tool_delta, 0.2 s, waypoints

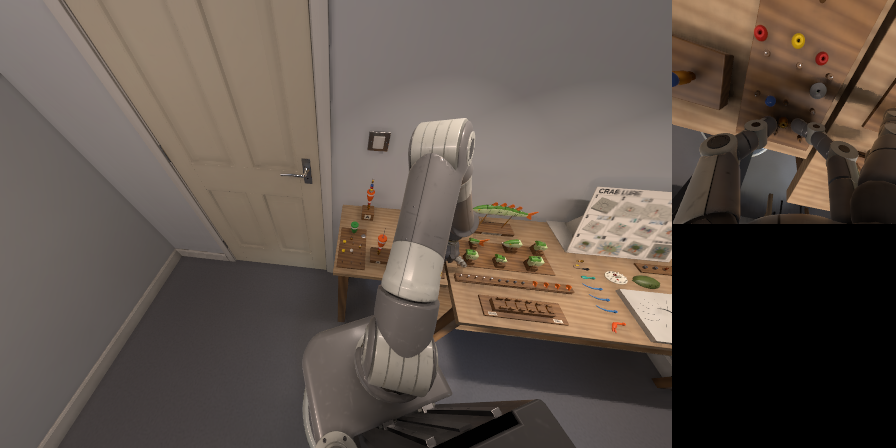R 404 837 472, -1 100 0, 99 1 15, 18, tips 0 -22 176, 30 125 157, 0 20 178, -30 125 157. Camera 871, 0 77 64, 100 0 0

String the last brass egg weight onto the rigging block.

R500500502500500500501t500500500i500500500m500500500r500500500
